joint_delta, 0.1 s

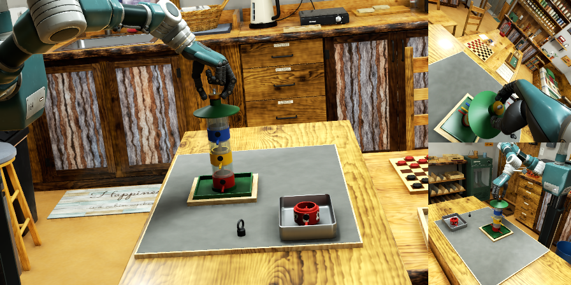R joints 123 29 -115 103 -99 62 -109, 580 -18 271, 0 -1 -100, 99 11 -1, 33, tips 14 22 124, 23 70 125, 6 71 125, -10 40 64, -22 40 56. Torso joints 730. Base. Camera 790 -1610 644, -13 95 -30, 99 11 -10

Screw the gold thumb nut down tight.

R453561545477588407180495t501505500i501497500m500496500r500500502l501499503 B500500500
